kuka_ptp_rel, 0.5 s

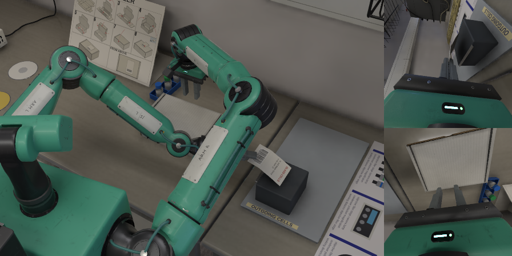R joints 116 16 -116 74 -61 80 57, 679 -70 161, 0 0 -100, 12 99 0, 31. L joints 106 -6 -118 97 -26 -28 44, 511 -328 143, 28 -94 -18, 2 19 -98, 0. Torso joints 481. Base. Camera -341 -573 1177, 62 31 -72, 40 -92 -5

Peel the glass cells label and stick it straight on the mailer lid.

R: PTP_REL {A1 0.00, A2 0.00, A3 0.01, A4 -0.07, A5 0.03, A6 0.05, A7 -0.06}
L: PTP_REL {A1 16.41, A2 -1.69, A3 -5.41, A4 13.20, A5 27.77, A6 -18.93, A7 -3.79}
L: GRIP(0.2)
